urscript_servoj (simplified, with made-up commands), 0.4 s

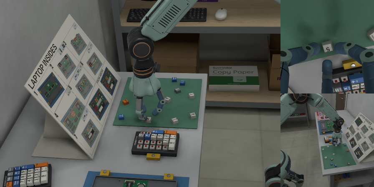R joints -11 40 90 -2 43 -119, 529 106 39, -1 0 -100, -65 76 1, 27, tips 0 -22 146, 18 11 147, -18 11 146. Torso joints 290. Base. Camera 338 1250 960, 14 -80 -59, -99 -12 -8
servoj([-0.1917, 0.6927, 1.5789, -0.0279, 0.7574, -2.0741])
rq_move(207)
set_thumb([0.000, -0.022, 0.146])
set_index([0.018, 0.011, 0.147])
set_middle([-0.018, 0.011, 0.146])
set_torso([0.290])
set_base([0.000, 0.000, 0.0000])

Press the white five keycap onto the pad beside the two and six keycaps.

servoj([-0.1924, 0.7020, 1.5830, -0.0340, 0.7390, -2.0726])
set_middle([-0.019, 0.011, 0.146])
